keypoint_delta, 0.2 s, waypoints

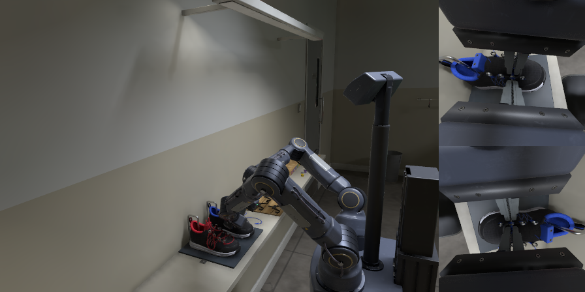R 61 627 1245, -32 94 13, -83 -34 45, 4. L 39 640 1214, 10 69 71, 83 34 -45, 2. Base. Camera 719, -1 23 97, 100 4 0

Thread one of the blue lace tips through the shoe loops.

R500500500512505493488495507 L500500500496499502504502498 B500500500
